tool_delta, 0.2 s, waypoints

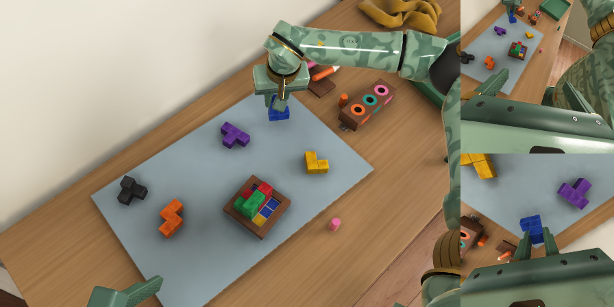R 92 743 592, -2 99 16, -99 -1 -11, 24. L -56 502 81, 51 67 54, 79 -11 -60, 110. Base. Camera 848, -1 86 52, 100 2 0

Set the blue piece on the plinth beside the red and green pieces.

R505502486501500502498 L500500500 B500501500
